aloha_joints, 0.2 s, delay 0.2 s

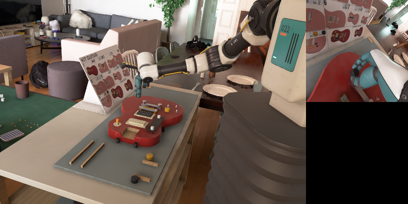R joints -8 55 78 18 -75 95, 300 -689 107, 0 0 -100, -9 -100 0, 18, tips 14 29 124, 24 61 126, 6 63 125, -10 43 56, -22 42 51. Torso joints 444. Base. Camera 494 532 604, -20 -90 -40, -98 18 9
[-0.140, 0.955, 1.355, 0.314, -1.306, 1.660, 0.18, 0.014, 0.029, 0.124, 0.024, 0.061, 0.126, 0.006, 0.063, 0.125, -0.010, 0.043, 0.056, -0.022, 0.042, 0.051, 0.444, 0.000, 0.000, 0.000]

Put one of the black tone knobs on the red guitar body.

[-0.162, 0.968, 1.380, 0.327, -1.311, 1.682, 0.02, 0.015, 0.037, 0.122, 0.023, 0.057, 0.124, 0.006, 0.058, 0.123, -0.010, 0.043, 0.056, -0.022, 0.041, 0.051, 0.444, -0.035, 0.048, -0.097]
